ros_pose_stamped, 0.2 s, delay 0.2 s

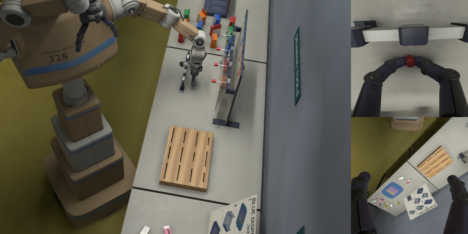R 253 49 702, 9 0 -100, 0 100 0, 126, tips 0 -74 146, 0 74 147. L 141 623 19, 0 0 -100, -74 67 0, 11, tips 0 15 146, 0 -12 146. Base. Camera 1230 -344 1729, -45 36 -82, 54 84 7
right_pose: {position: {x: 0.2530, y: 0.0493, z: 0.7019}, orientation: {x: 0.000, y: 0.999, z: -0.001, w: 0.046}}
right_gripper: {position: 0.1261}
right_thumb: {thumb_x: 0.0000, thumb_y: -0.0744, thumb_z: 0.1461}
right_index: {index_x: 0.0000, index_y: 0.0737, index_z: 0.1467}
left_pose: {position: {x: 0.1407, y: 0.6229, z: 0.0189}, orientation: {x: 0.407, y: -0.914, z: 0.000, w: 0.002}}
left_gripper: {position: 0.0108}
left_thumb: {thumb_x: 0.0000, thumb_y: 0.0149, thumb_z: 0.1455}
left_index: {index_x: 0.0000, index_y: -0.0125, index_z: 0.1458}
base: {forward: 0.0000, left: 0.0000, turn_left: 0.000}

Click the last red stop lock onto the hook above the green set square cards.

right_pose: {position: {x: 0.2527, y: 0.0494, z: 0.7021}, orientation: {x: 0.000, y: 0.999, z: -0.001, w: 0.047}}
left_pose: {position: {x: 0.1336, y: 0.6333, z: 0.0631}, orientation: {x: 0.406, y: -0.911, z: -0.026, w: -0.058}}
left_gripper: {position: 0.0000}
left_thumb: {thumb_x: 0.0000, thumb_y: 0.0073, thumb_z: 0.1425}
left_index: {index_x: 0.0000, index_y: -0.0012, index_z: 0.1412}
